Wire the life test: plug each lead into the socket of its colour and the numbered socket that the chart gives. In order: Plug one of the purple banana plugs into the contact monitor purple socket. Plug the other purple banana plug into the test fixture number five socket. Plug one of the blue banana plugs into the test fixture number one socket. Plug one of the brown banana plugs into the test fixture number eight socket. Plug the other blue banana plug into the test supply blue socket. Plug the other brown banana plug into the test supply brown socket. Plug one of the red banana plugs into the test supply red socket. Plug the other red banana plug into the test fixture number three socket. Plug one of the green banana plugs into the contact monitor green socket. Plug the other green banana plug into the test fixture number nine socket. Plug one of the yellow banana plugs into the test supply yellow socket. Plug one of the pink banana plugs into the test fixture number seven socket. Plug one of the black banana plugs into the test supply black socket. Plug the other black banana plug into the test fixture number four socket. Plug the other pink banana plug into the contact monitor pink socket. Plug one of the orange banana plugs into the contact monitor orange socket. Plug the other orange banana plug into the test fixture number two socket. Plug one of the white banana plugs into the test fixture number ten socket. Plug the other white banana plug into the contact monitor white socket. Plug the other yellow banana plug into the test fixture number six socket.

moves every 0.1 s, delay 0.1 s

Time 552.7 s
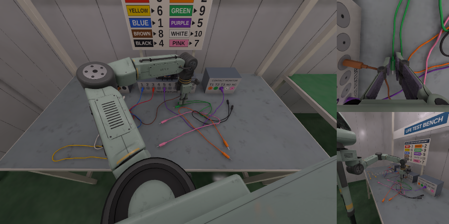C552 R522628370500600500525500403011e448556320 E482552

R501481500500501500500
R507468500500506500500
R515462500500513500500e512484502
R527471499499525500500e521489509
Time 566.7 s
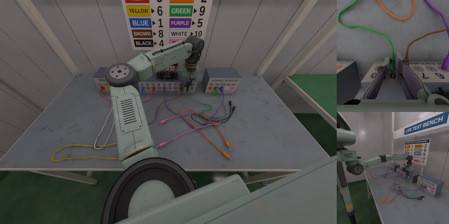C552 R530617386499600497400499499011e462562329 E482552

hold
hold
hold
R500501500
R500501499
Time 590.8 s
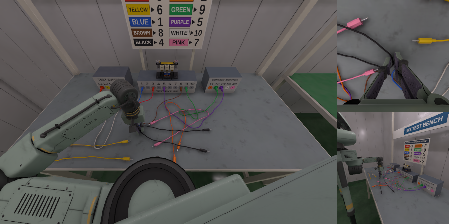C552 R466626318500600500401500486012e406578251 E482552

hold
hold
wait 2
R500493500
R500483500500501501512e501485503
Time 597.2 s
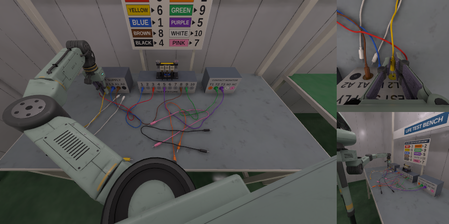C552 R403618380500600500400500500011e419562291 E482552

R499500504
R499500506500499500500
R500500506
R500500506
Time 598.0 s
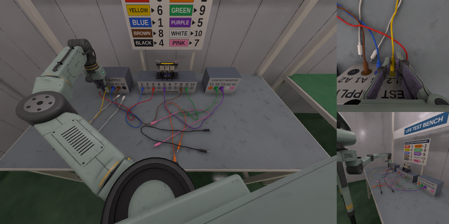C552 R403618383500600500400500498011e422563295 E482552

R501500508
R500501510
R500501512
R501501512
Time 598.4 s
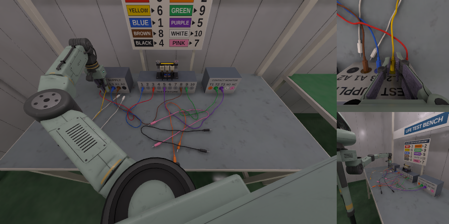C552 R402618385500600499400500498011e423564298 E482552

R501500512
R501500514
R501500515
R500501500501500500500
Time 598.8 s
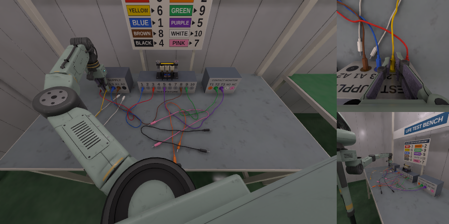C552 R402618386500600496400500498012e426564302 E482552

hold
hold
R501501501500500500500
hold
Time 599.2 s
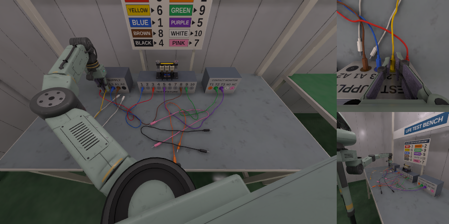C552 R402618386500600497400500498011e425564300 E482552

hold
R500501500
hold
R500501499
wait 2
R500501500500500500512
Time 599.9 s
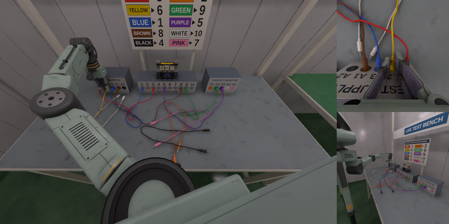C552 R403618386500600497400500498011e425564300 E482552

hold
hold
hold
R500500500
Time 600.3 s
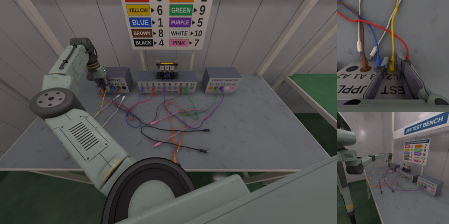C552 R403618386500600497400500498022e425564300 E482552

hold
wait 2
R500493496
R501486490501500500513
R505477482502496500500
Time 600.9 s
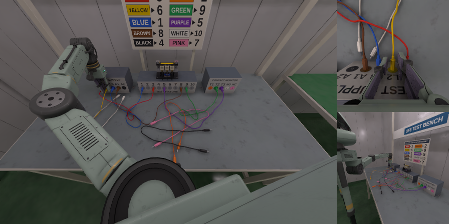C552 R403616385500600497400500498023e423563297 E482552

R512474475502490500500e483483468
R524481473501480500500e485482466
R536492474500472499500e488485470
R543499474499466499500
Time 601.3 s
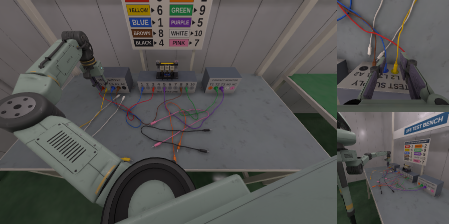C552 R408608376499600500401500483036e418557287 E482552

R545500474499464499500
R545501474500464499500e495488478
R544500475500465499500e498485481
R544500474499464499500e500484484
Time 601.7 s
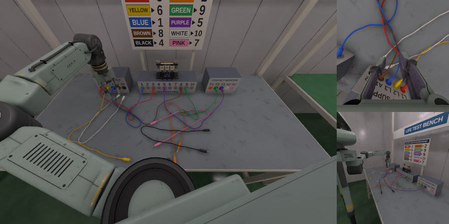C552 R426608365500600500422500437036e415552275 E482552

R545501474499464499500e498494488
R545501475499464499500e497501491
R545501474499464499500e499498493
R546500474500464499500e499500496
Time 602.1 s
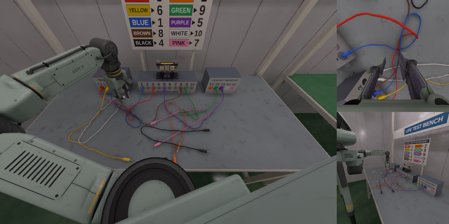C552 R445608354500600500464500407036e414549270 E482552

R546501474500464499500e500499498
R545504474499465499500
R545507474499467499500e503495504
R544511475499472500500e501504510
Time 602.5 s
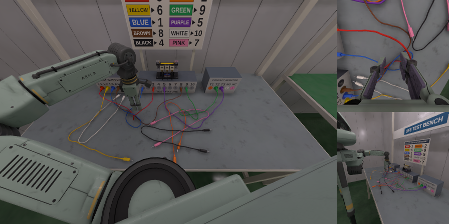C552 R465609343500600500515500401036e414546268 E482552

R540516478500478499500
R531515483500485499500
R519510488499492499500e506487504
R511505491e505487501
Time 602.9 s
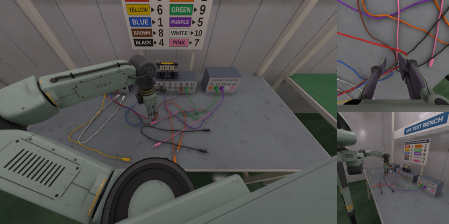C552 R481615334499600501549501413032e416544272 E482552

hold
hold
hold
hold
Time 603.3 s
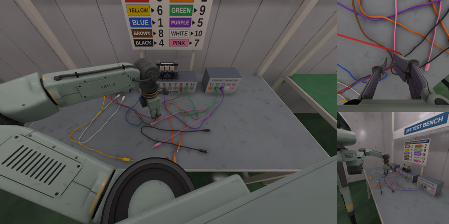C552 R483616333500600500550500414030e417543272 E482552

R495500500499504499500
R487501501499506500500
R476501495499509500500
R466501488500510499500
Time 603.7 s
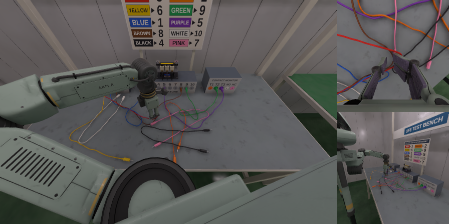C552 R480616333500600500547500412031e416544271 E482552

R461501484500511499500
R458501483500511500500e490511457
R458501484500512501500e493509459
R460501487500511501500e496510466
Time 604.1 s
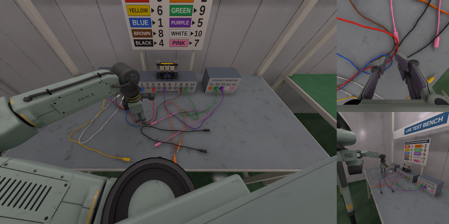C552 R463617326501600500532500405034e410551250 E482552

R461497491499510500500e497509471
R467490497499508500500e499504480
R478476505500505500500e502494494
R489467511500502501500
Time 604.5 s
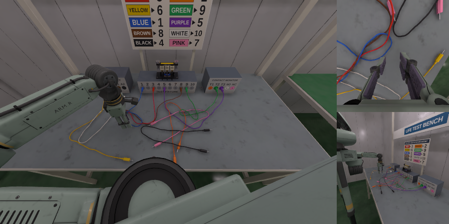C552 R448614323501600500518499402036e410552241 E482552

R496469512500501501500
R499479509
R499489505
hold
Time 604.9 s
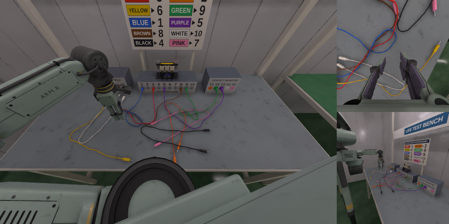C552 R446603327501600500517500401036e411549244 E482552

hold
hold
R507502501500498500500
R515504502500496500500
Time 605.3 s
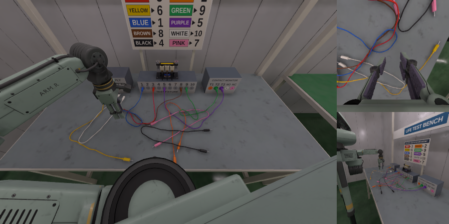C552 R446602328500600500517500401036e411548245 E482552

R529508503500492500500
R542511504500489500500e506488523
R551515505500487500500e503499534
R553518506500485500500e503506541
